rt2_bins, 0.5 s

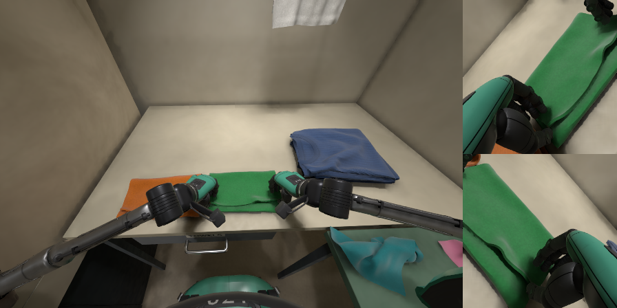R 371 -171 879, 8 2 -100, 95 29 9, 25, tips 15 26 124, 21 67 125, 4 67 125, -13 67 122, -27 69 109. L 367 50 880, 8 -4 -100, -91 41 -9, 23, tips 15 -28 124, 21 -66 126, 4 -65 125, -13 -66 122, -27 -68 109. Base. Head -3 41. Camera 119 -4 1344, 70 -4 -72, -5 -100 0

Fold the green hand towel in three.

0 123 126 128 128 128 128 144 128 122 128 128 133 128 128 134 128 128 133 128 128 133 128 123 130 128 128 128 128 145 128 135 128 128 122 128 128 121 128 128 121 128 128 122 128 128 128 128 128 128
